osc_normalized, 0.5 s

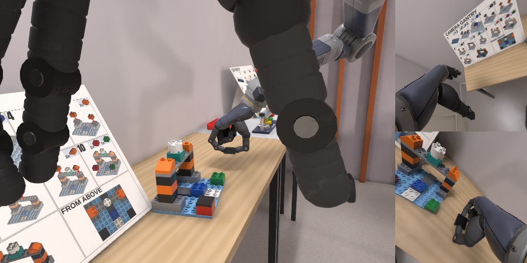R 377 -266 56, 0 0 -100, 100 -9 0, 16, tips 18 23 107, 17 65 108, 6 44 64, -10 41 58, -21 41 52. L 349 310 260, 0 0 -100, -100 0 0, 96, tips 15 12 123, 21 -106 124, 4 -106 125, -13 -107 122, -28 -104 102. Base. Camera 313 394 296, 21 -94 -26, -98 -21 -5

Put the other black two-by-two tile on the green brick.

[0.142, 0.448, -0.079, -0.001, 0.001, 0.049, 0.97, 0.000, 0.000, 0.000, 0.000, 0.000, 0.000, 0.000, 0.000, 0.000, 0.003, 0.008, -0.010, 0.000, 0.000, 0.000, 0.002, 0.004, -0.002, 0.000, 0.000, 0.000, -1.00, 0.000, 0.000, 0.000, 0.000, 0.000, 0.000, 0.000, 0.000, 0.000, 0.000, 0.000, 0.000, 0.000, 0.000, 0.000, 0.000, 0.000, 0.000]
